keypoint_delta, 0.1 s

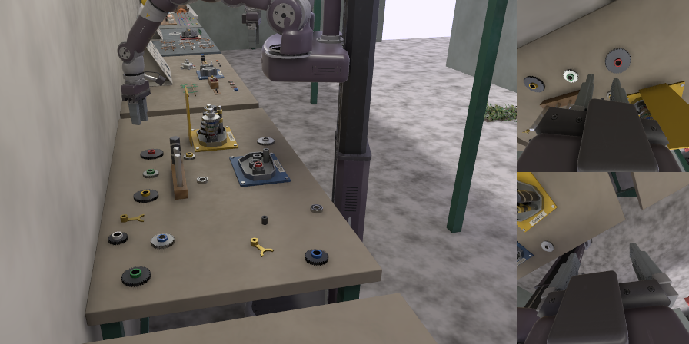R -21 337 1965, 0 100 0, 12 0 99, 94. L -400 497 1482, 0 100 0, 32 0 95, 33. Base. Camera 648, -1 43 90, 100 1 0

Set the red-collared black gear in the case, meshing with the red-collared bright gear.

R501500500 L501503501
